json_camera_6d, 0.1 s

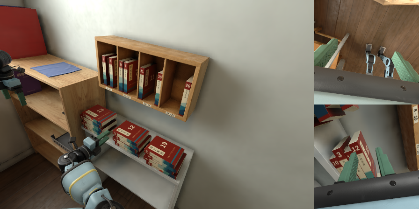R -263 163 780, 48 -40 78, 25 -78 -57, 37. L -729 -25 770, -12 85 52, 93 28 -25, 110. Base. Camera 685, 12 -85 -52
{"right": {"position": [-0.263, 0.163, 0.780], "rotation": [-0.837, -0.472, 0.277, 0.254, -0.784, -0.567], "gripper": 0.037}, "left": {"position": [-0.729, -0.025, 0.770], "rotation": [0.362, -0.450, 0.817, 0.925, 0.283, -0.254], "gripper": 0.110}, "base": [0.000, 0.000, 0.000]}

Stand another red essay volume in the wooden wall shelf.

{"right": {"position": [-0.279, 0.181, 0.799], "rotation": [-0.864, -0.355, 0.356, 0.132, -0.843, -0.521], "gripper": 0.037}, "left": {"position": [-0.729, -0.025, 0.770], "rotation": [0.361, -0.450, 0.817, 0.925, 0.282, -0.254], "gripper": 0.110}, "base": [0.000, 0.000, 0.000]}
